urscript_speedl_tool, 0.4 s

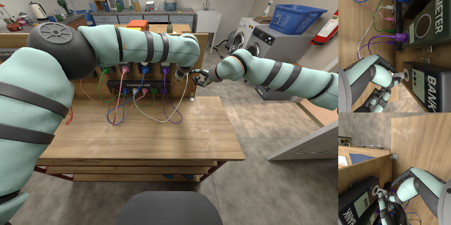R 112 287 469, -69 12 71, 17 98 0, 13, tips 13 21 104, 13 57 105, 6 36 62. L 82 288 499, 50 39 77, 50 -86 12, 0, tips 13 -31 103, 14 -49 104, 5 -38 52. Base. Head 0 42. Camera 507, 0 76 65, 100 0 0

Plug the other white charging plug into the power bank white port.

speedl(in_tool([0.001, 0.001, 0.001, 0.00, 0.00, 0.00]), a=5) # right
rq_move(216) # right
set_thumb([0.000, 0.000, 0.000]) # right
set_index([0.000, 0.000, 0.000]) # right
set_middle([0.000, 0.000, 0.000]) # right
speedl(in_tool([0.003, 0.000, 0.004, 0.00, 0.00, 0.00]), a=5) # left
rq_move(255) # left
set_thumb([0.000, 0.000, 0.000]) # left
set_index([0.000, 0.000, 0.000]) # left
set_middle([0.000, 0.000, 0.000]) # left
set_base([0.000, 0.000, 0.000])
set_head([0.00, 0.00])
